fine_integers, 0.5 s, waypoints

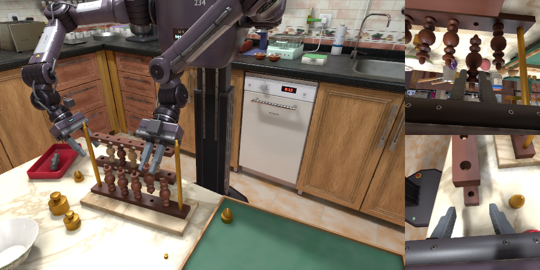R 405 -275 58, -1 63 -77, 100 1 0, 55. L 522 38 138, 77 1 -63, -1 100 1, 18. Base. Camera 948 348 512, -82 -32 -48, -36 93 -1
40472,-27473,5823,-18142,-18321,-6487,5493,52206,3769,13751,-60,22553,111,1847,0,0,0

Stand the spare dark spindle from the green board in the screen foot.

40450,-27458,5817,-18133,-18319,-6485,5493,52134,3833,12586,-67,22580,80,0,2,-1,-1
